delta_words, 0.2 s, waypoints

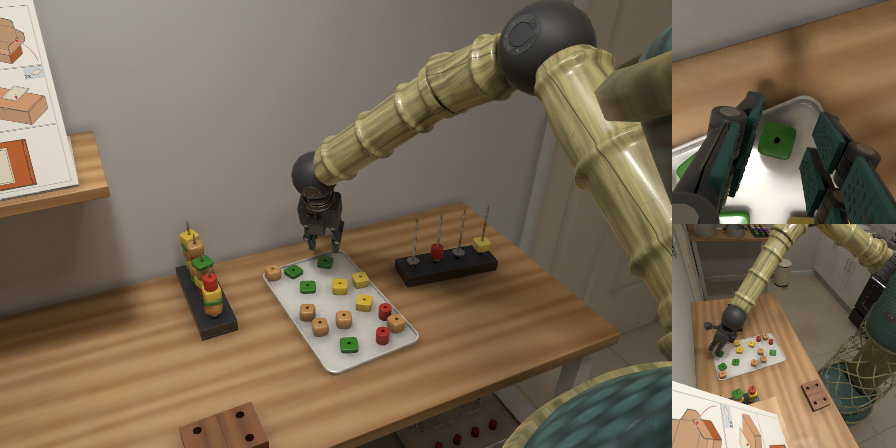R -18 737 1054, 7 91 42, 98 1 -18, 39. Base. Camera 814, 0 55 83, 100 -1 0

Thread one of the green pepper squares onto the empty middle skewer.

R right 1 down 13 away 1 tipaway 0 B500500500
